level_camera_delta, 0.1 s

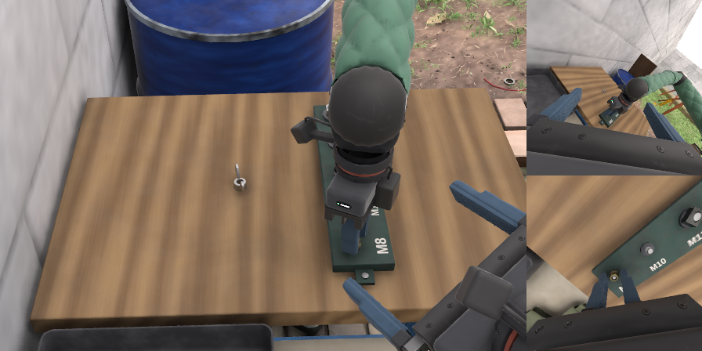R 108 688 634, 1 100 0, 43 0 90, 23. L 116 440 396, -48 23 85, 75 -40 53, 110. Camera 1575, -1 68 74, 100 1 0

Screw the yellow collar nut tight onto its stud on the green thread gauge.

R500501499500447501500 L500500500500500500500
